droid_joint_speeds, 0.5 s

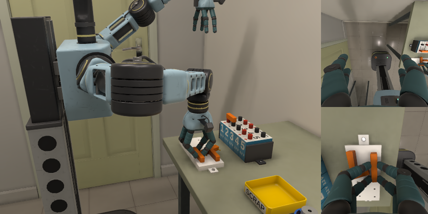R joints -34 101 29 136 -88 79 52, 339 -289 33, 0 0 -100, -100 1 0, 7, tips 19 -12 128, 19 11 129, -19 11 129, -19 -12 129. L joints 130 3 -118 25 -51 116 -69, 549 151 360, 0 0 -100, 0 -100 0, 112, tips 19 66 131, 19 -66 131, -19 -66 131, -19 66 131. Torso joints 581. Base. Camera 55 -945 434, 24 91 -34, 96 -26 -2

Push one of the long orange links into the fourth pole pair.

[0.14, 0.00, 0.10, -0.02, 0.18, 0.16, -0.14, 1.00, 0.000, 0.000, 0.000, 0.000, 0.000, 0.000, 0.000, 0.000, 0.000, 0.000, 0.000, 0.000, 0.00, 0.00, 0.00, 0.01, 0.00, 0.00, 0.00, 0.00, 0.000, 0.000, 0.000, 0.000, 0.000, 0.000, 0.000, 0.000, 0.000, 0.000, 0.000, 0.000, 0.000, 0.000, 0.000, 0.000]
